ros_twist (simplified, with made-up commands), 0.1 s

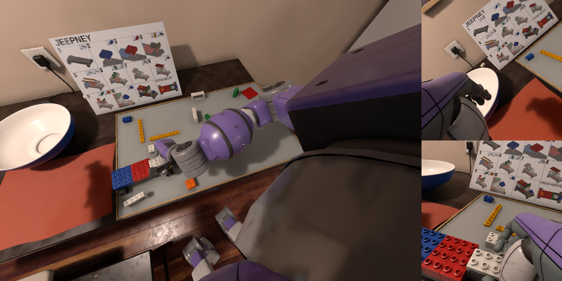R 393 -20 61, 14 44 -88, 96 -28 1, 24, tips 17 19 107, 17 74 108, 6 44 72, -10 41 64. L 515 309 222, 0 0 -100, -87 50 0, 96, tips 15 12 123, 21 -106 124, 4 -106 125, -13 -107 122. Base. Head -41 61. Camera 139 -43 534, 37 -32 -87, -66 -75 0

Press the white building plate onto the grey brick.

right_twist: {linear: {x: 0.002, y: 0.000, z: 0.008}, angular: {x: -0.28, y: 0.07, z: 0.00}}
right_gripper: {position: 0.024}
right_thumb: {thumb_x: 0.000, thumb_y: 0.000, thumb_z: 0.000}
right_index: {index_x: 0.000, index_y: 0.000, index_z: 0.000}
right_middle: {middle_x: 0.000, middle_y: -0.003, middle_z: 0.010}
right_ring: {ring_x: 0.000, ring_y: -0.003, ring_z: 0.011}
left_twist: {linear: {x: 0.000, y: 0.000, z: 0.000}, angular: {x: 0.00, y: 0.00, z: 0.00}}
left_gripper: {position: 0.096}
left_thumb: {thumb_x: 0.000, thumb_y: 0.000, thumb_z: 0.000}
left_index: {index_x: 0.000, index_y: 0.000, index_z: 0.000}
left_middle: {middle_x: 0.000, middle_y: 0.000, middle_z: 0.000}
left_ring: {ring_x: 0.000, ring_y: 0.000, ring_z: 0.000}
cmd_vel: {linear: {x: 0.000, y: 0.000}, angular: {z: 0.00}}
head: {pan: 0.00, tilt: 0.00}
